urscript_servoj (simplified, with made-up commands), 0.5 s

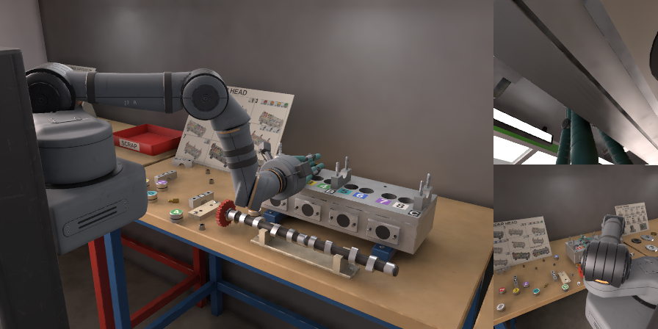R joints -68 113 85 80 107 90 -105, 683 -127 960, 100 0 -6, -6 2 -100, 16. Torso joints 825. Base. Camera -319 -641 1359, 75 56 -34, 60 -80 0
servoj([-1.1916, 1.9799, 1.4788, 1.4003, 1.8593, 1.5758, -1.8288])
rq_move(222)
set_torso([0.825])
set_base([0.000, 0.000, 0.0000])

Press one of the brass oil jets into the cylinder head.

servoj([-1.1746, 1.9627, 1.4980, 1.3844, 1.8636, 1.5642, -1.8255])
rq_move(238)
set_base([0.000, 0.000, -0.0001])
